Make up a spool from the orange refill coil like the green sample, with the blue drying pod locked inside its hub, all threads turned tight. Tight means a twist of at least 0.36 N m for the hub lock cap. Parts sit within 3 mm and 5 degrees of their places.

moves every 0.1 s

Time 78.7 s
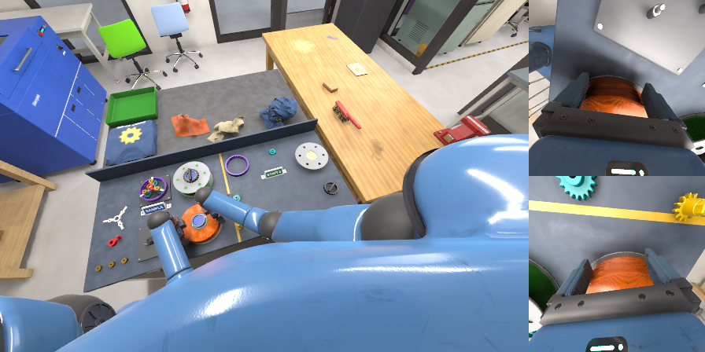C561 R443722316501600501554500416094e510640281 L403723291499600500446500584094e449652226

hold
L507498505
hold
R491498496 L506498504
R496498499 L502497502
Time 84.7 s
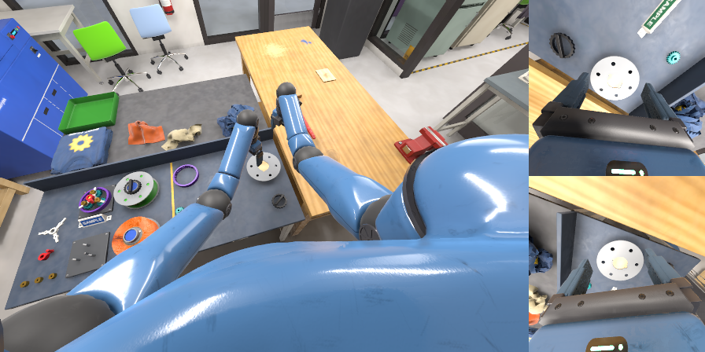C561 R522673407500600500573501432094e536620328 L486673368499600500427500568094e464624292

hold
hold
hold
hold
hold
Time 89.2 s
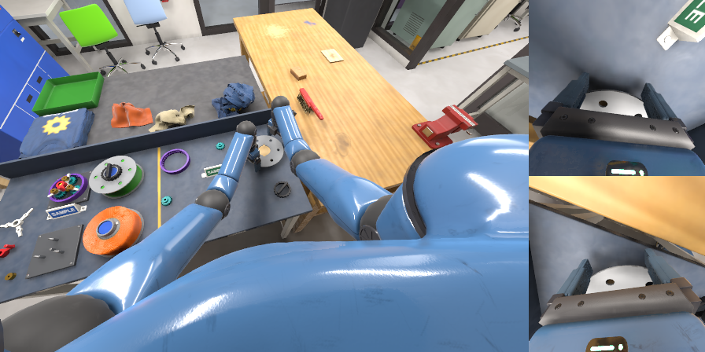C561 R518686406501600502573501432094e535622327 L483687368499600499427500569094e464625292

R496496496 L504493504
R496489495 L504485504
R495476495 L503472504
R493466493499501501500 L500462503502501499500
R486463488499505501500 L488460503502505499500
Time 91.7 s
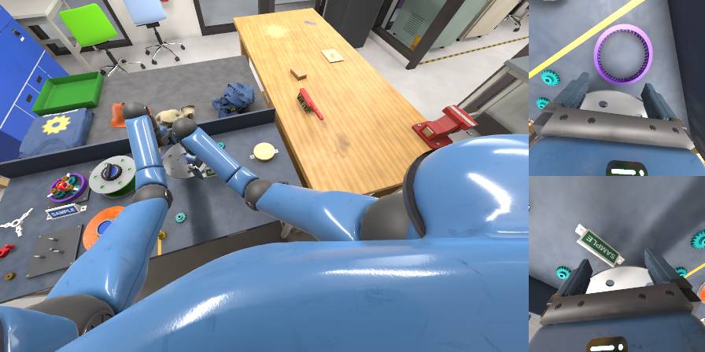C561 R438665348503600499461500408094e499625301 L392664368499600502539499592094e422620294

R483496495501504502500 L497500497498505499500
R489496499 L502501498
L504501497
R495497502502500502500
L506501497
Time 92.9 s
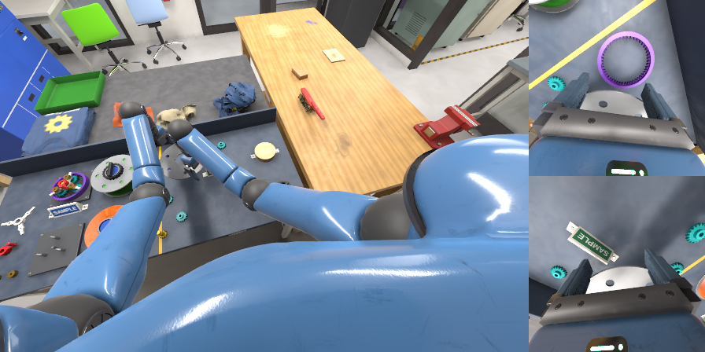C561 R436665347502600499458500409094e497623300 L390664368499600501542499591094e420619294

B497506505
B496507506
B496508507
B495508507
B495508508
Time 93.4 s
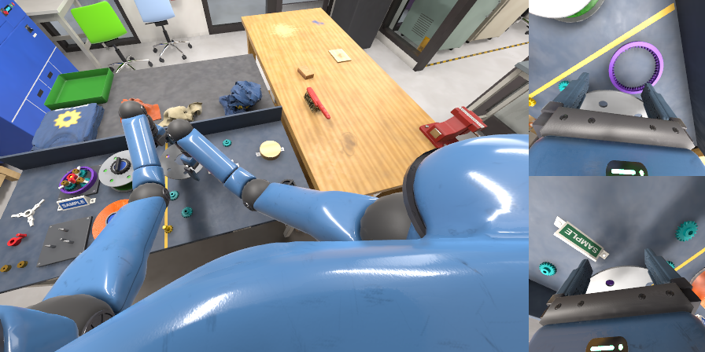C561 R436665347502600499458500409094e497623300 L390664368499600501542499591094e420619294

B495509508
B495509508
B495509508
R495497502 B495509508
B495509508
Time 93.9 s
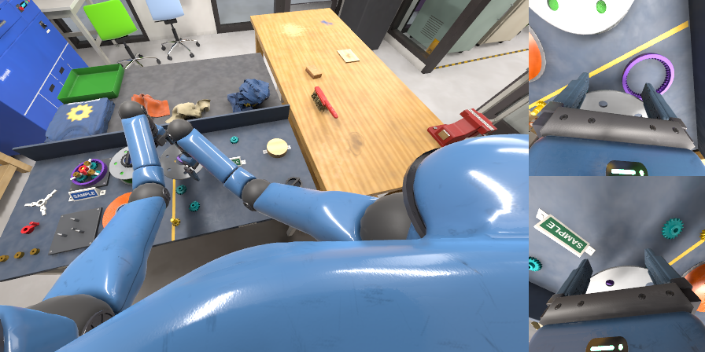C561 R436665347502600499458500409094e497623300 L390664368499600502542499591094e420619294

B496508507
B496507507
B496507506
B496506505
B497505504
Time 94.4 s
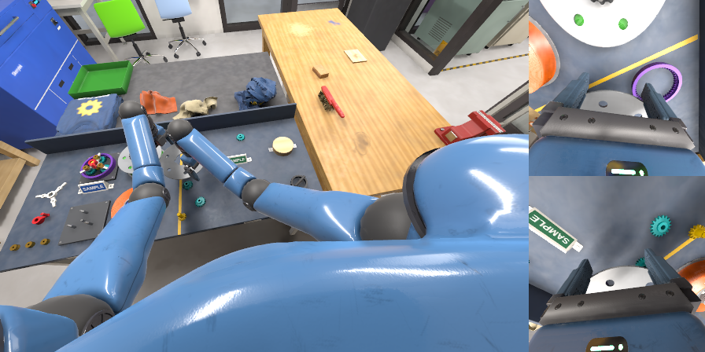C561 R436665347502600499458500409094e497623300 L390664368499600502542499591094e420619294

B498504504
B499503503
hold
B499501501
hold
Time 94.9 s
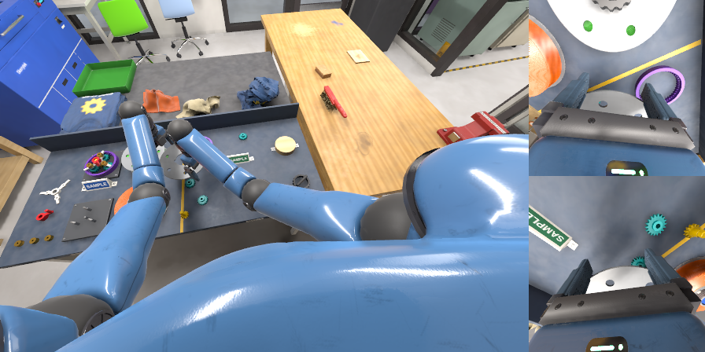C561 R436665347502600499458500409094e497623300 L390664368499600502542499591094e420619294

B499502501
B499503502
B498504504
B497505505
B496506505
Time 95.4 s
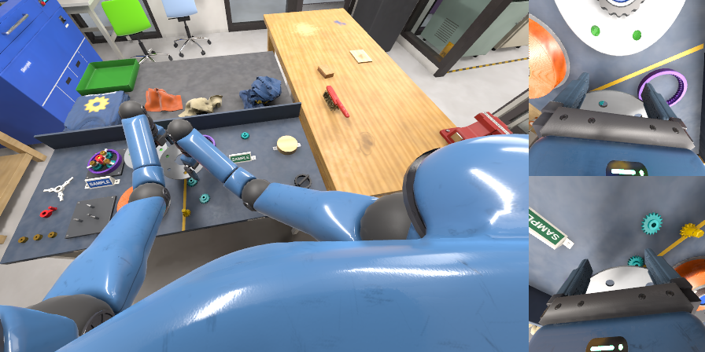C561 R436665347502600499458500409094e497623300 L390664368499600501542499591094e420619294

B496507506
B496508507
B496508507
B495508507
B495509508
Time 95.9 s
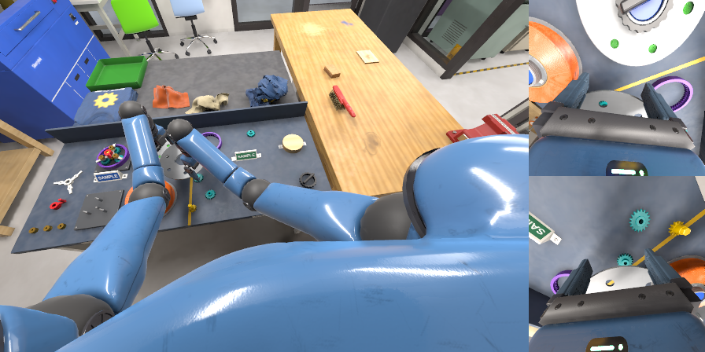C561 R436665347502600499458500409094e497623300 L390664368499600502542499591094e420619294

B495509509
B495509508
B495509508
B495509508
B495508507
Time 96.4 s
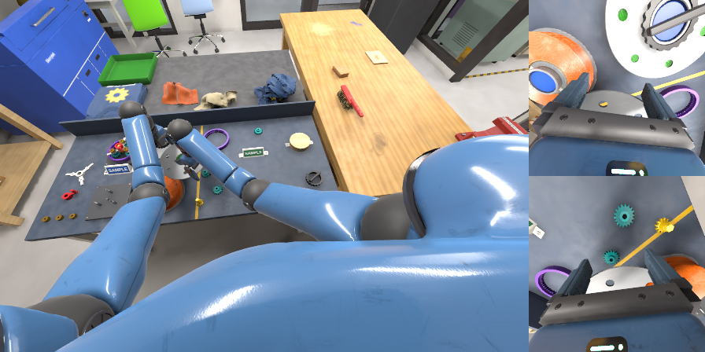C561 R436665347502600499458500409094e497623300 L390664368499600502542499591094e420619294

B496507506
B496506506
B497506506
B497505504
B498504503
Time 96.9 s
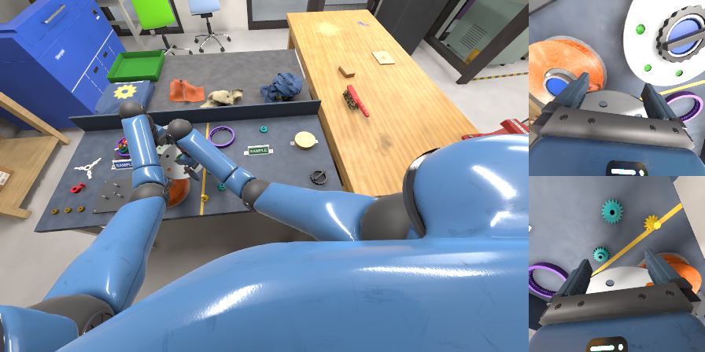C561 R436665347502600499458500409094e497623300 L390664368499600502542499591094e420619294

B499502502
B499501502
hold
B499501501
B499502502
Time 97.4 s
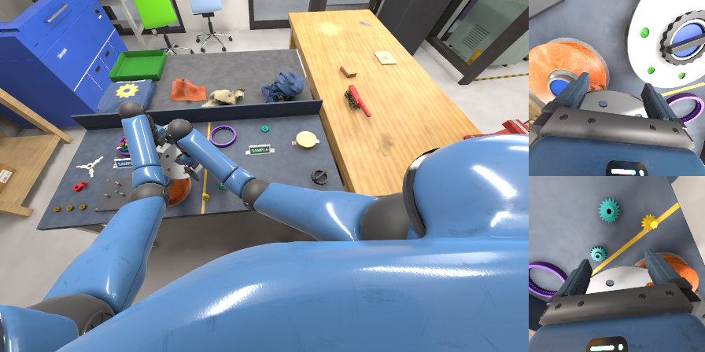C561 R436665347502600499458500409094e497623300 L390664368499600502542499591094e420619294

B498504503
B498505504
B497506505
B496507506
B496508506
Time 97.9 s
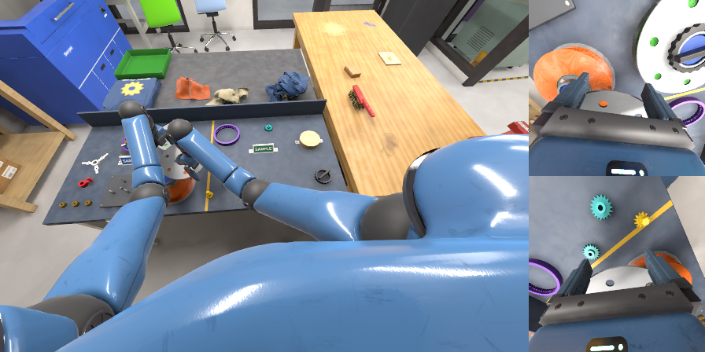C561 R436665347502600499458500409094e497623300 L390664368499600501542499591094e420619294

B496508507
B495508508
B495508508
B495509508
B495509508
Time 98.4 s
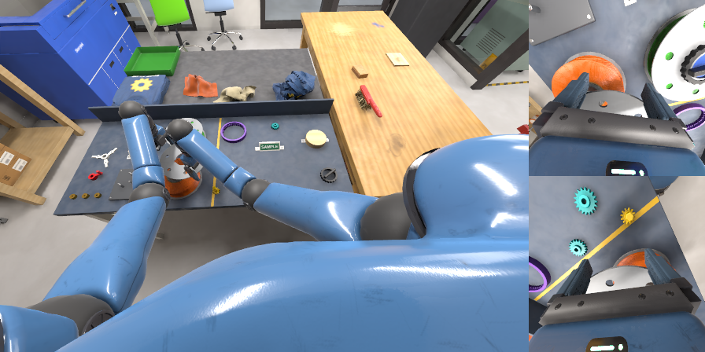C561 R436665347502600499458500409094e497623300 L390664368499600502542499591094e420619294

B495509508
B495508507
B496508507
B496507506
B497506505
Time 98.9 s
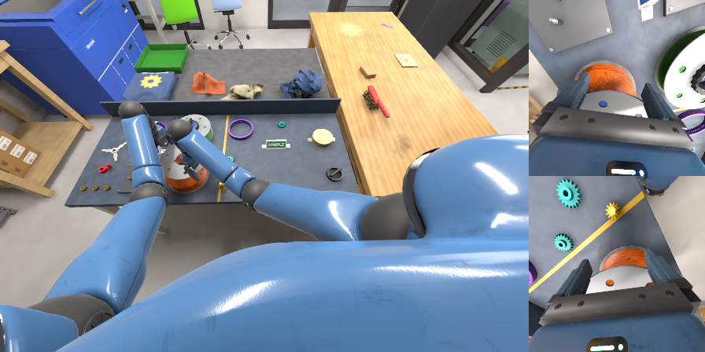C561 R436665347502600499458500409094e497623300 L390664368499600502542499591094e420619294

B497505504
B498504504
B498502503
B499501501
hold
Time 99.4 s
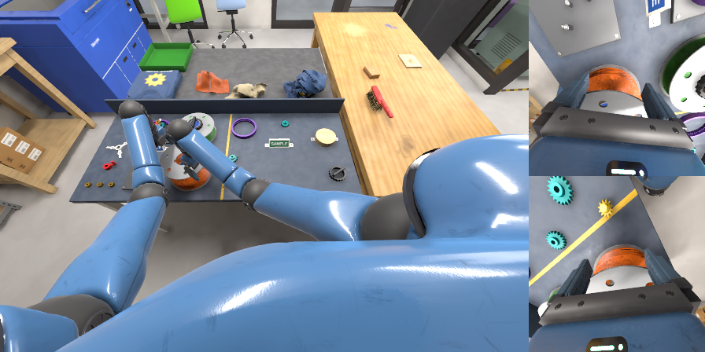C561 R436665347502600499458500409094e497623300 L390664368499600502542499591094e420619294

hold
hold
hold
hold
R494499501 L505503497
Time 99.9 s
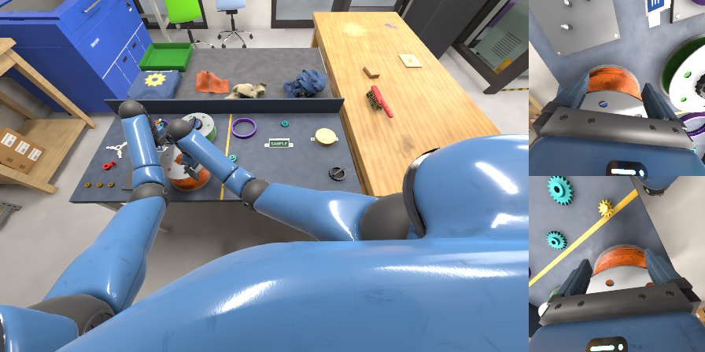C561 R436665347502600499458500409094e497623300 L390664368499600502542499591094e420619294

R494502501 L504506497
R493506501 L503511496
R492511502 L502515496
R492514502 L502519497
R492516502 L503520497
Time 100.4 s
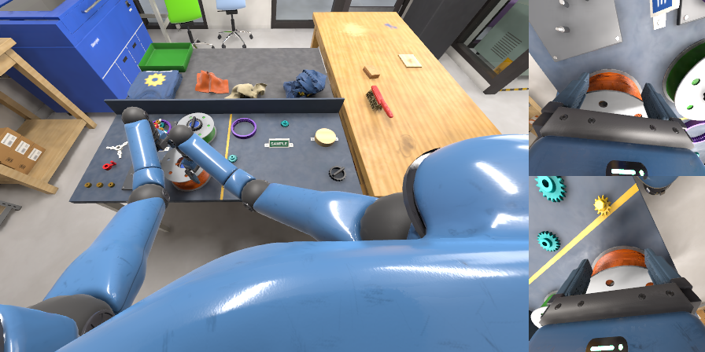C561 R434671347502600499458500409094e497623300 L388671368499600501542499591094e420619294

R494516502 L504520497
R495514502 L506518497
R496511502 L506515497
R495508502 L506512497
R495504502 L505509497
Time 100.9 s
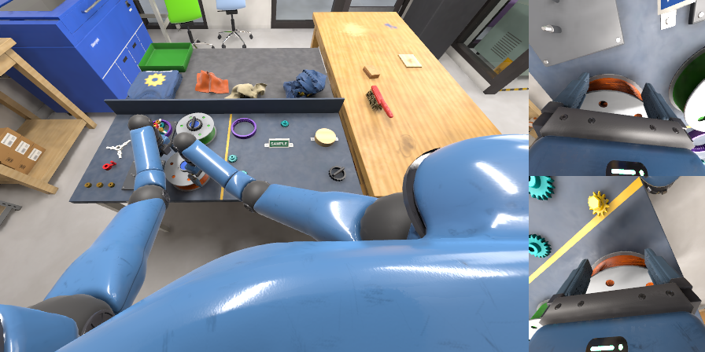C561 R434679346502600499458500409094e497624299 L388678368499600501542499591094e420620293

R495502502 L505507497
hold
hold
hold
R500499500 L502502500
R504499498 L498501501
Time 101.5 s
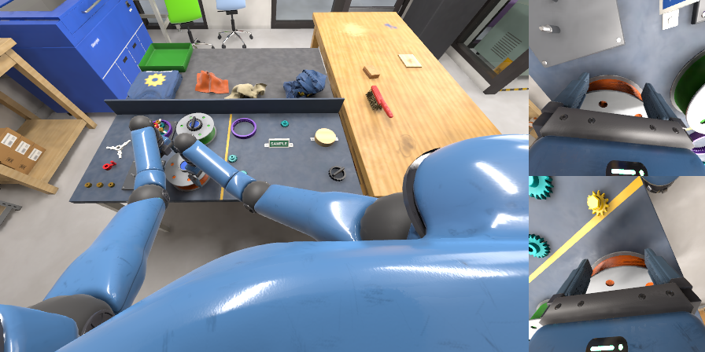C561 R434679347501600500458500409094e498625299 L388680368499600501542500591094e419619294

R507499497 L494499503
R507499497 L493498502
R504498498 L496498501
R502499499
hold
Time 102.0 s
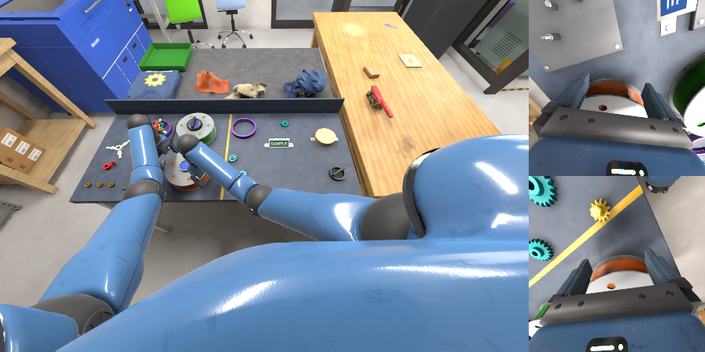C561 R437679345501600500458501409094e500628298 L386679369500600500542500591094e418616296

hold
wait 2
R500498499 L500497500
R500492499e501493500 L500492500e500492500
R500484500e501484500 L500484500e500484500
R500477500e500479500 L500477500e500480499
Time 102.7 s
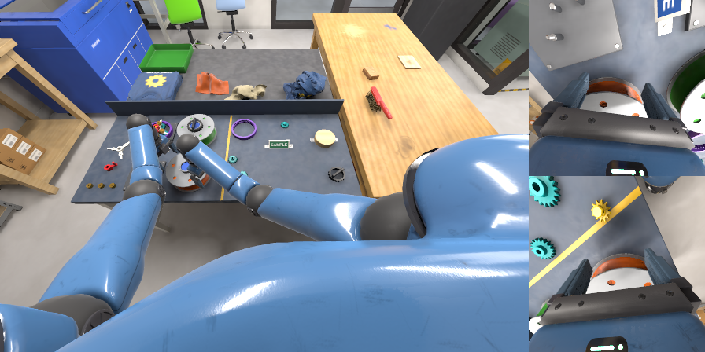C561 R437679345501600500458501409094e500628297 L386679369500600500542500591094e418616295

R501474500e500480500 L500474499e500481499
R501477500e500481500 L500477499e500481499
R500481500e500481500 L500481499e500481500
R500482500e500481500 L500482500e500481500
R500482500e500481500 L500482500e500481500
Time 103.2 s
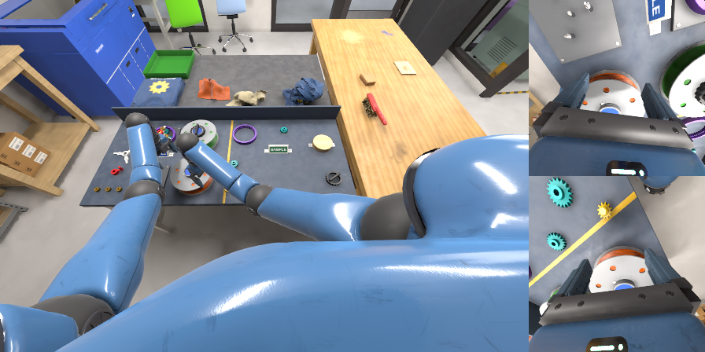C561 R437677345501600500458501409094e500627298 L385677369500600500542500591094e418616295

R500481499e501481500 L501480500e500481500
R500483499e501481500 L501483500e500481500
R500489499e501484500 L501490500e500483500
Re501492500 Le500491500
L500499500
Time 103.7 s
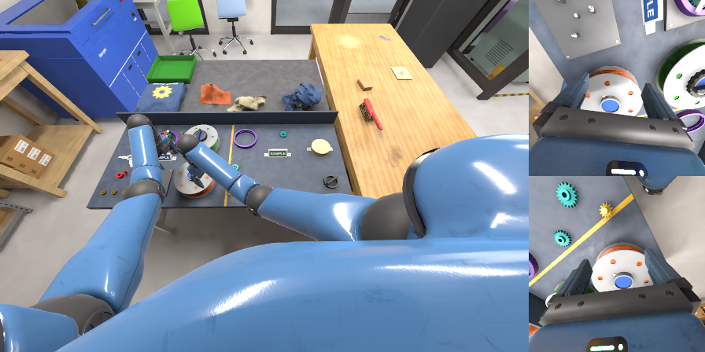C561 R436679345501600500458501409094e500628298 L386679369500600500542500591094e418616296

hold
R500499501 L499499500
hold
R504499500500499500500
R509500500500498500500
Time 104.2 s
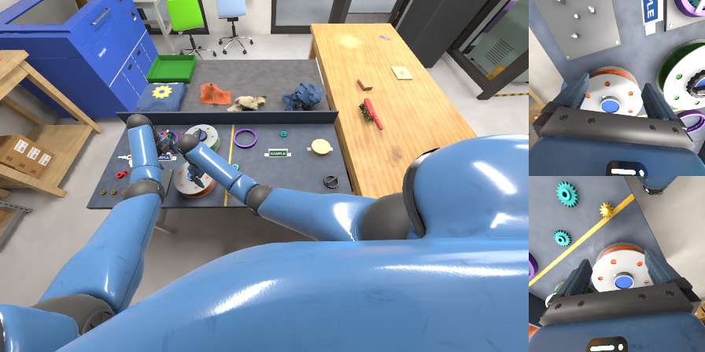C561 R437679345501600500459501409094e500628297 L386679369500600500542500591094e418616295

R519501501500496500500 L501499500
R532502502500493500500
R542503503500490500500 L502500499
R548503503500489500500
R551503503500489500500 L502499499
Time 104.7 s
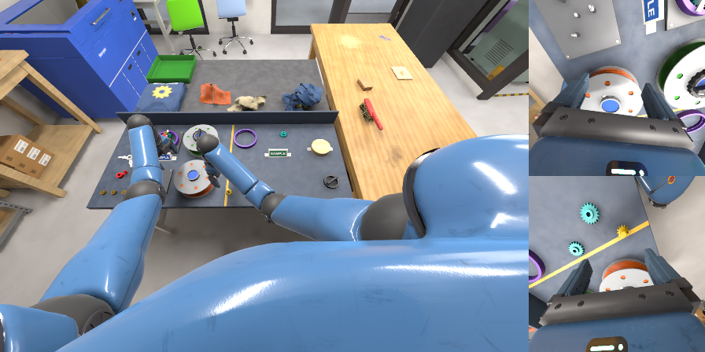C561 R455680347500600500472501404094e513637294 L386679368500600500542500591094e418617295

R552503503500488500500
R552503503500488500500 L501499499
R551504503500488499500 L501500499
R551504504500488499500 L502500499
R551503504500488499500
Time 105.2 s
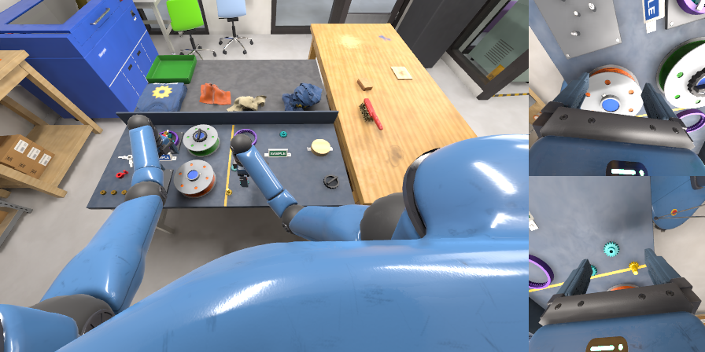C561 R484682349500600501495501400094e530646287 L387679368500600500542500591094e418617295

R552503503500489499500 L501499499
R551504503500489500500 L501499499
R551505504500488500500 L502499499
R551505504500488499500
R551504503500488499500 L501500499
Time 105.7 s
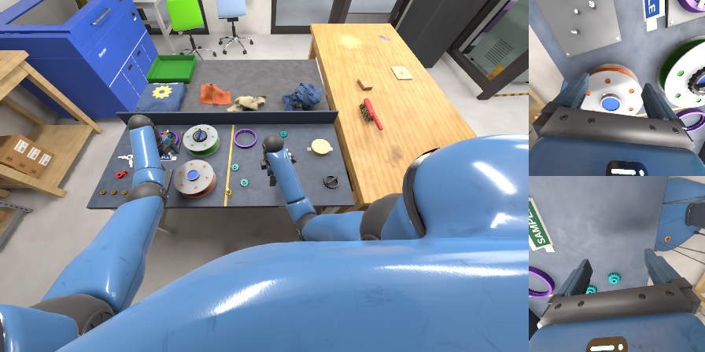C561 R512685351500600500517500402094e541650280 L387679368500600500542500591094e419618294

R551503503500488499500 L501500499
R551502504500488499500 L502500499
R552502504500488500500
R552502504500488500500 L501500499
R552503504500489499500
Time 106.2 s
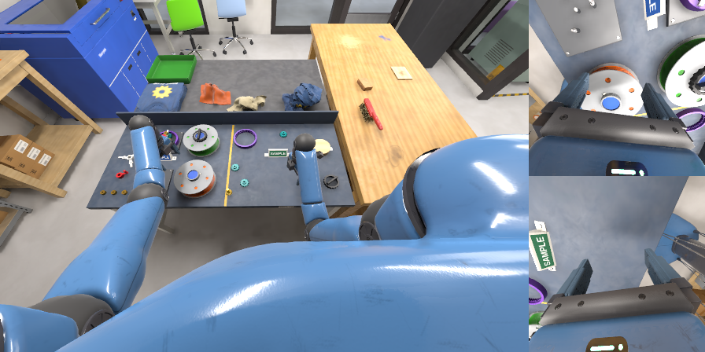C561 R540686353499600500539500408094e548651277 L388679368500600500542500591094e419619294

R551503504501489499500 L501500499
R551503504501488499500 L502499500
R551503503500488499500 L502499500
R552503504500488499500 L501500499
R551504504500488499500 L501500499
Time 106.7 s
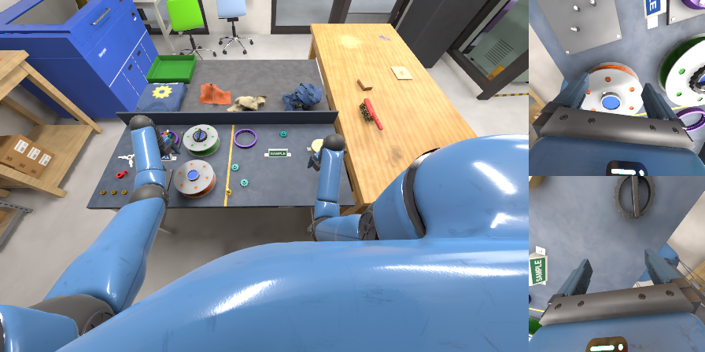C561 R568688355500600500559501419094e554650279 L389679367500600500542500591094e420619294

R550504504500488499500 L501499499
R545507504500489500500 L501499499
R536511503500491500500 L501500499
R523513502500494499500 L501500500
R511512501500496499500
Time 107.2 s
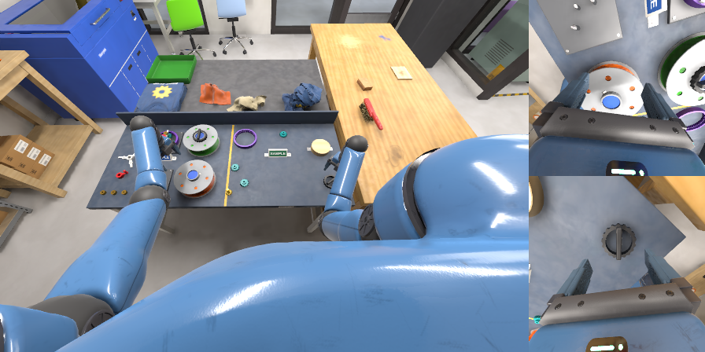C561 R590693357499600500572501431094e560649284 L389679367500600500542500591094e420620293

R503508500
R500503500
hold
hold
hold
hold
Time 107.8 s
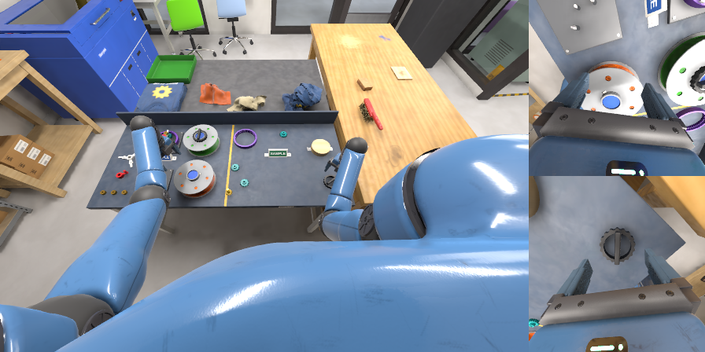C561 R591695357500600500573500432094e560649284 L389679367500600500542500591094e420620293

hold
R499500500
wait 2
R500499500
hold
R500500500
R501504500
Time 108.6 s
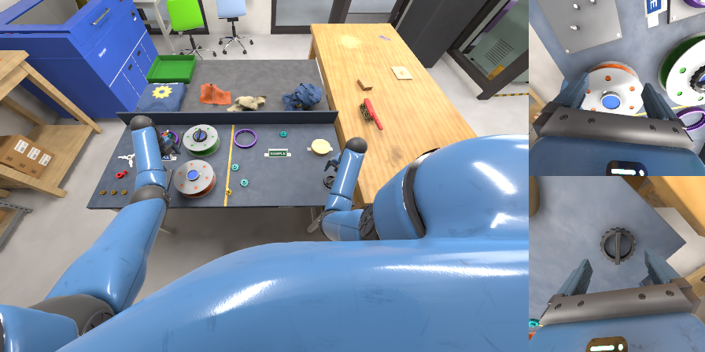C561 R590696357500600500573500432094e560649284 L389679367500600500542500591094e420620293

R503509500
R503517500
R501523500
R500524500
R500522500
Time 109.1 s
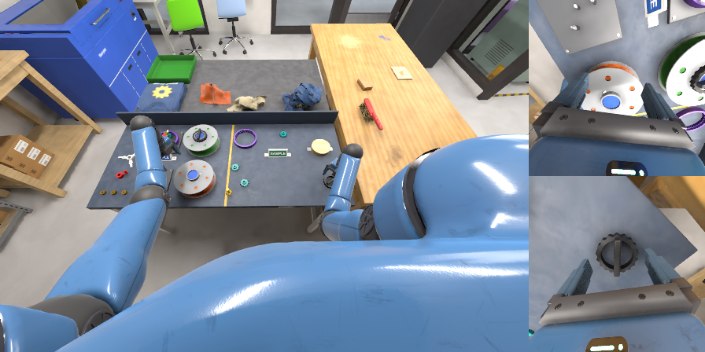C561 R591706357500600500573500432094e560649284 L389679367500600500542500591094e420620293

R500517500
R500512500
R500508500
R500506499
R500504500
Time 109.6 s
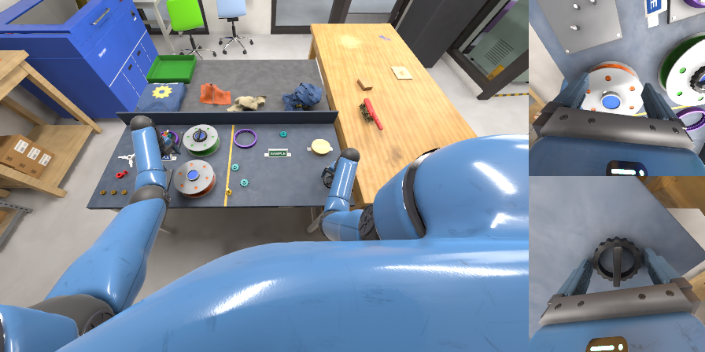C561 R591712357500600500573500432094e560649284 L389679367500600500542500591094e420620293

hold
hold
R500499499500499500476
hold
hold
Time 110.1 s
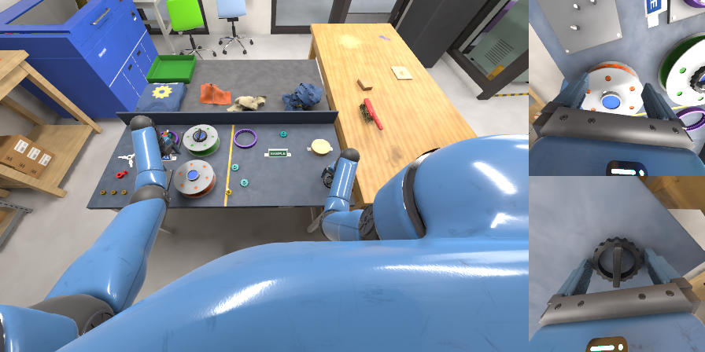C561 R591712357500600500574500433094e560649284 L389679367500600500542500591094e420620293

R500500500
hold
hold
hold
hold
R500493500
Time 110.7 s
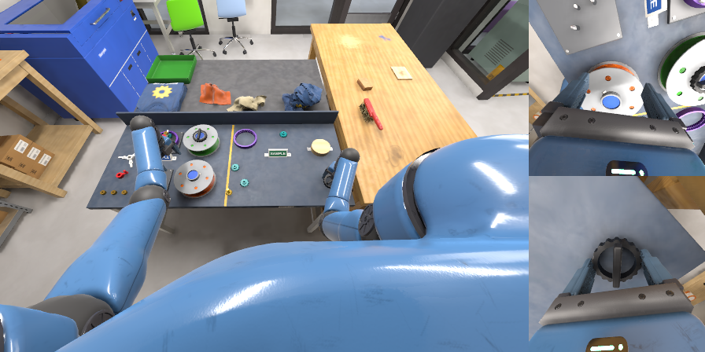C561 R591712357500600500574500433081e560649284 L389679367500600500542500591094e420620293

R500484500
R500471500
R497460500
R486456500500495500500
R472461500500490500500
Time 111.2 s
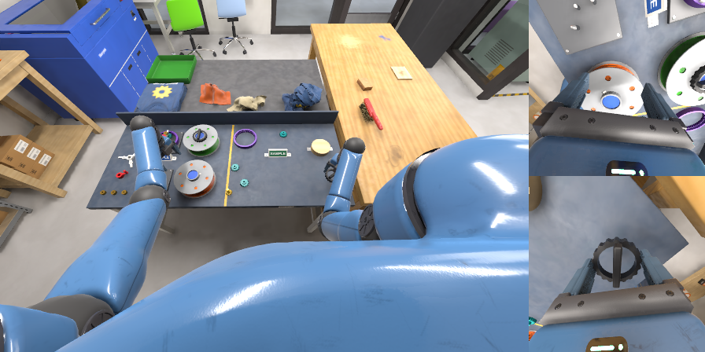C561 R587693357500600501577500436081e559649283 L389679367500600500542500591094e420620293

R458477500500488500500
R448491500500487500500
R444498500499486501500
R445500501500486501500
R445501501500486501500
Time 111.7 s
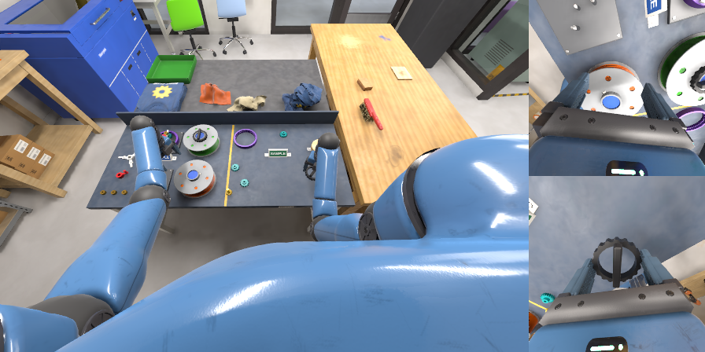C561 R559689357500600501591500458081e552650280 L389679367500600500542500591094e420620293

R444501500500486501500
R444500501500486501500
R445500501500487500500
R445500501500487500500
R444500501500486501500
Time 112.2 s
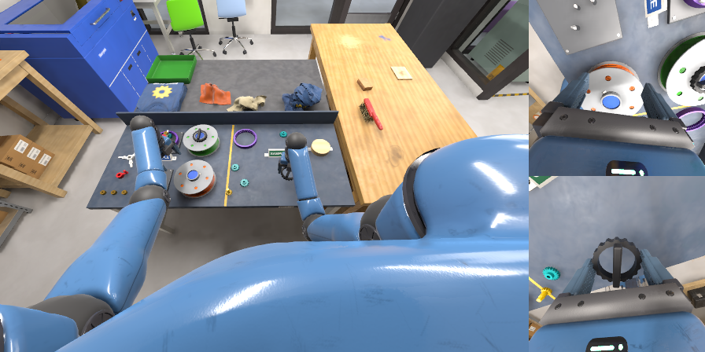C561 R529689357501600500598499482081e546650281 L389679367500600500542500591094e420620293

R444500501500486501500
R445500501500487501500
R445500501500487501500
R445500501500486501500
R444499500500486501500
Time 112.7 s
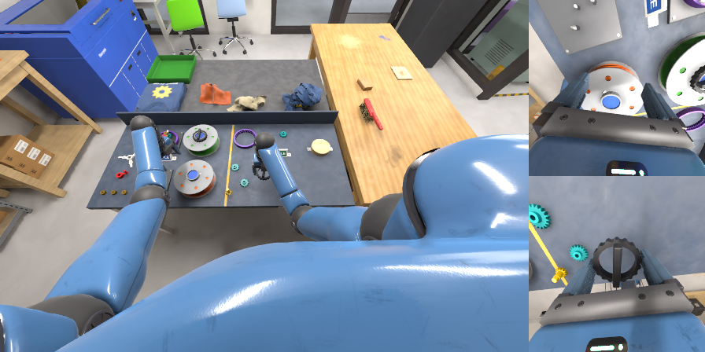C561 R498690358500600500600500508081e536647288 L389679367500600500542500591094e420620293

R445499501500486501500
R446499501500487500500
R447499501500487500500
R453499500500488501500
R462500500500491501500
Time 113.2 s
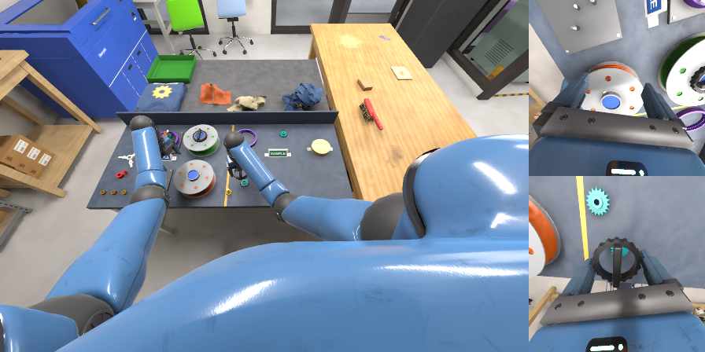C561 R473689358500600500595500530081e522640296 L389679367500600500542500591094e420620293

R474500500500494501500
R485499500501496501500 L501499499
R493499500
hold
R501499500500500500500
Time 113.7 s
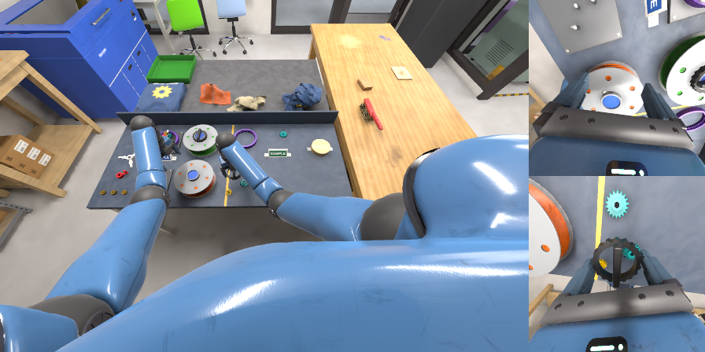C561 R464689358499600500593501536081e517637298 L389679367500600500542500591094e420620293

hold
R500500500 B500501500
B502507500
B506519500
B510533500
